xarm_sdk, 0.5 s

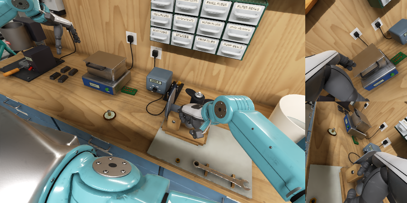R 374 -349 185, 0 0 -100, 75 66 0, 24, tips 17 20 107, 16 74 107, 6 44 74. L 520 200 341, 0 0 -100, -100 0 0, 96, tips 15 12 123, 21 -106 124, 4 -106 125. Base. Camera 1 -316 643, 70 19 -69, 29 -96 4
right.set_servo_cartesian([373.7, -349.3, 185.1, 179.9, 0.1, 131.0])
right.set_gripper_position(208)
right.move_thumb(16.8, 20.1, 106.5)
right.move_index(16.4, 73.6, 107.4)
right.move_middle(6.2, 43.6, 74.2)
left.set_servo_cartesian([520.4, 199.9, 341.4, 180.0, -0.1, -90.0])
left.set_gripper_position(850)
left.move_thumb(15.2, 12.0, 123.1)
left.move_index(21.2, -105.7, 124.2)
left.move_middle(4.1, -106.2, 125.3)
base.move(0.0, 0.0, 0.0)

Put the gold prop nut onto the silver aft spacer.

right.set_servo_cartesian([344.5, -355.1, 72.0, 180.0, 0.1, 126.9])
right.set_gripper_position(209)
right.move_thumb(15.9, 19.5, 106.5)
right.move_index(16.2, 74.2, 107.3)
right.move_middle(6.2, 43.6, 74.3)
left.set_servo_cartesian([521.1, 199.8, 341.1, 180.0, 0.0, -90.0])
base.move(-0.1, -0.2, 0.0)
